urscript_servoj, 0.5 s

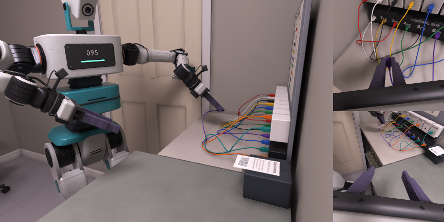R joints 125 58 -147 125 -10 17 -91, 400 -81 966, 18 82 -54, 98 -21 0, 80. L joints 59 81 -75 128 32 -91 105, 432 484 910, 42 57 -71, 80 -60 0, 16. Torso joints 354. Base. Camera 1013 -391 1193, -71 64 -27, 68 73 -4
servoj([2.1793, 1.0186, -2.5687, 2.1830, -0.1691, 0.2968, -1.5902]) # right
rq_move(96) # right
servoj([1.0296, 1.4121, -1.3140, 2.2400, 0.5663, -1.5902, 1.8260]) # left
rq_move(223) # left
set_torso([0.354])
set_base([0.000, 0.000, 0.0000])

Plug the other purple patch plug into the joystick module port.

servoj([2.1814, 1.0182, -2.5697, 2.1835, -0.1690, 0.2969, -1.5891]) # right
servoj([1.1790, 1.2434, -1.3214, 2.2005, 0.6151, -1.5429, 1.5778]) # left
rq_move(255) # left
